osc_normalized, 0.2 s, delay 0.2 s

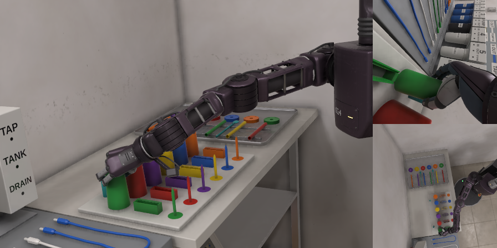R 723 -35 92, 26 -74 -62, 94 34 0, 43, tips 13 8 104, 20 64 105, 5 63 105, -9 36 47, -18 35 43. Base. Camera 734 1110 555, -17 -94 -29, -98 20 -9

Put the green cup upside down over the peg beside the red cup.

[0.000, 0.000, 0.000, 0.000, 0.001, 0.007, 0.28, -0.008, -0.066, 0.002, 0.002, 0.036, 0.004, 0.001, 0.026, 0.006, 0.000, 0.000, 0.000, 0.000, 0.000, 0.000, 0.000, 0.000, 0.000]
